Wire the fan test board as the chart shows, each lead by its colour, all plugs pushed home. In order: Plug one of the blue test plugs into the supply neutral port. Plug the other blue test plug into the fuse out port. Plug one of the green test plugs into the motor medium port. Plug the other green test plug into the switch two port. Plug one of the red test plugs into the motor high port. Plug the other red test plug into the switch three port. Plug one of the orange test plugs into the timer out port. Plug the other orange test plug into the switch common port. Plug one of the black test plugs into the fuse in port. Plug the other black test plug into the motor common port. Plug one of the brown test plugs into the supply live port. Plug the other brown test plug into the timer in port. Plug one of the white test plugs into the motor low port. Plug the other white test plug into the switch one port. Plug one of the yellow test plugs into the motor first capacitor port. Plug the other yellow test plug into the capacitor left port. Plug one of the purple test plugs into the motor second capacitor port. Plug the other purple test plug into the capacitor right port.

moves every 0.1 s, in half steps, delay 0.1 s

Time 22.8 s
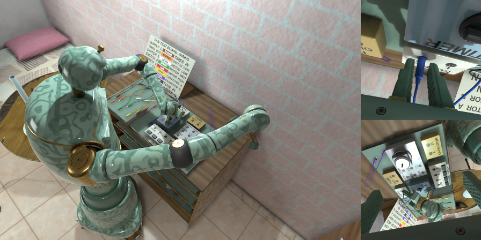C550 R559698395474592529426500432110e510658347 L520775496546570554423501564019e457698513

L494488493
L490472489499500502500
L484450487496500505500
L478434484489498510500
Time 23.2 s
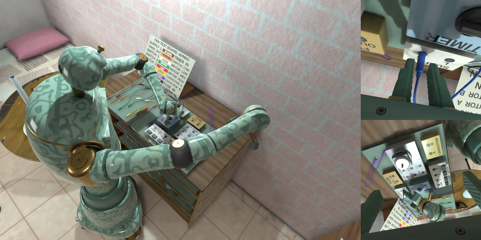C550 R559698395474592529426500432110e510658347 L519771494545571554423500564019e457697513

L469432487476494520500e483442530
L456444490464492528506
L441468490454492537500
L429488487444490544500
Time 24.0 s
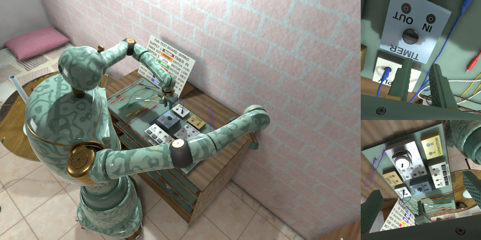C550 R559698395474592529426500432110e510658347 L496759488501600501416500555025e442684528

L426502484435490540500
L435510485439490535500
L446532488449490528500
L458552491459492524500
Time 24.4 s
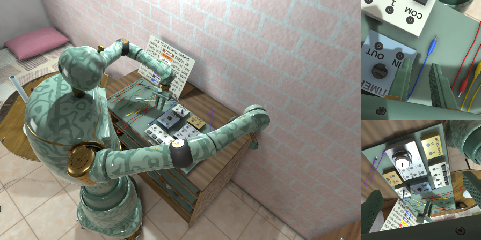C550 R559698395474592529426500432110e510658347 L482760485478588458412501548025e432688532

L466568492468494519500
L476568494475496513500
L484552497483498508500
L490530498489498504500
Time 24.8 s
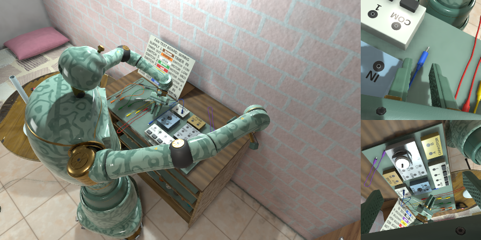C550 R559698395474592529426500432110e510658347 L476774483470573439411500545025e431698530

L494512499
hold
hold
L497504492
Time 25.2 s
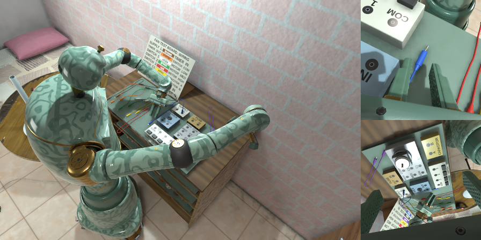C550 R559698395474592529426500432110e510658347 L475776483469571436410501544025e431701529

L493510486
L490516478502500501500
L487520475
L488518477
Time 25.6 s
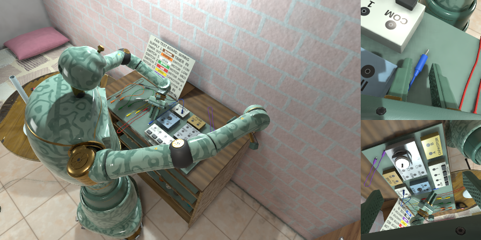C550 R559698395474592529426500432110e510658347 L474779480469571437410500544025e431702529

L490512483500498500500
L496506489
hold
hold
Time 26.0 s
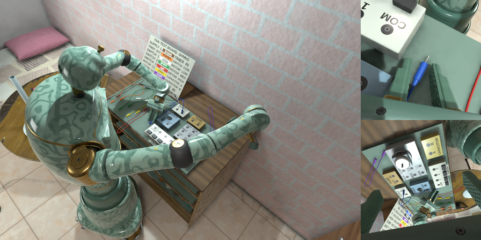C550 R559698395474592529426500432110e510658347 L472781477469571437410500543025e431704529

hold
L499500502
L499504502
L497508501
L498510499
L500510500
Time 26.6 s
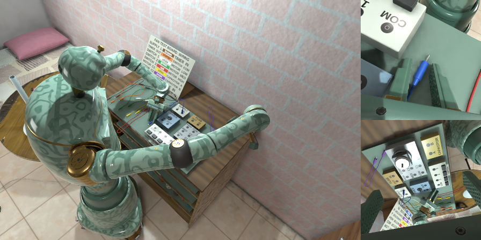C550 R559698395474592529426500432110e510658347 L472782477469571437410500543025e431704528

L500508500
L498506499
hold
hold
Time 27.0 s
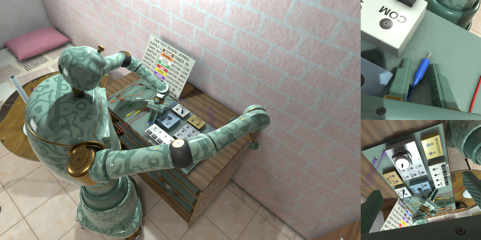C550 R559698395474592529426500432110e510658347 L472784477469571437410500543025e432705528

hold
L500500500500500500475
hold
hold
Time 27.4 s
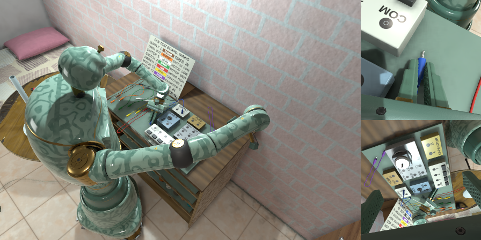C550 R559698395474592529426500432110e510658347 L472784477469571436410500543009e432705528

hold
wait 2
L498488499501500498500
L502474501503500499500
L513446501508502497500
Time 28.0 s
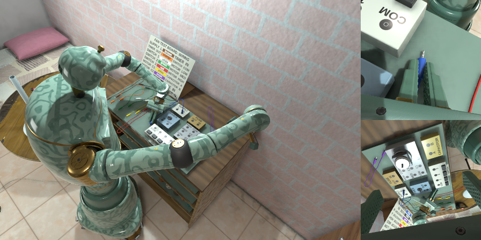C550 R559698395474592529426500432110e510658347 L472783477470571437410500543009e431705528

L523424501513502495500
L535406500519504491500
L543400501525506487500
L556414500531506483500
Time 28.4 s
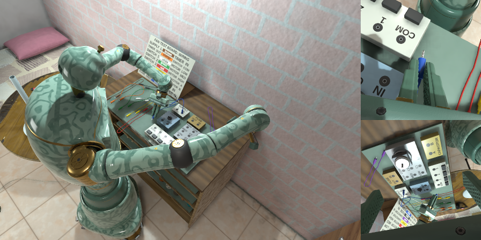C550 R559698395474592529426500432110e510658347 L478767478473579446411500545009e431696531

L571436502540508478500e547444487
L586466502551510472500
L600488506560510467500
L607500505562510461500
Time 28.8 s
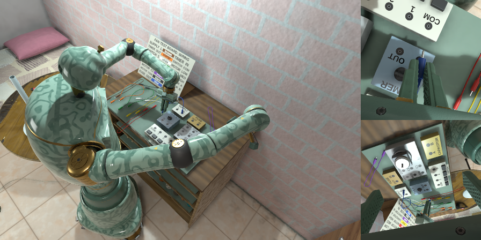C550 R559698395474592529426500432110e510658347 L493756478485596475414500550009e440685528

L611500506563512460500
L613498505564514458500
L611498504563512455500
L606500502558512455500
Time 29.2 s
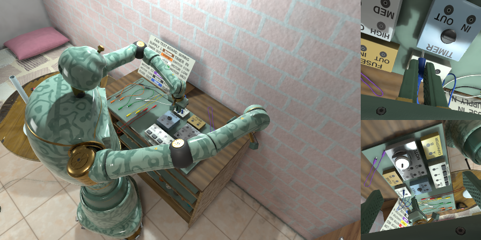C550 R559698395474592529426500432110e510658347 L517755480512597520418499557009e457681516

L595508502555512458500
L572528500546510463500
L548548499534508471500
L524556500521506483500
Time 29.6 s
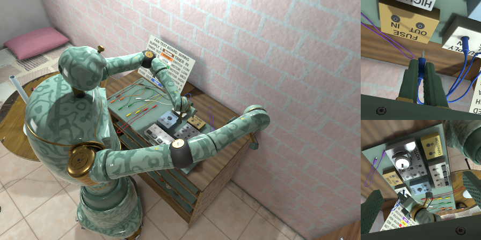C550 R559698395474592529426500432110e510658347 L535759481539577550422499563009e469684501

L508554501511504490500
L499542502
L497526501
L498512499
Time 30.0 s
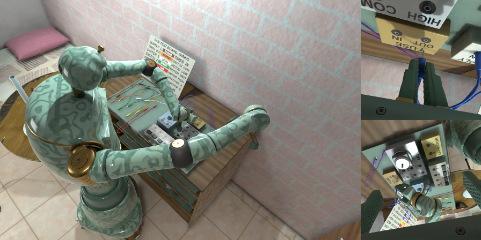C550 R559698395474592529426500432110e510658347 L537768481545570555423499564009e471692496

hold
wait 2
L497502501
L497506501
L497510501
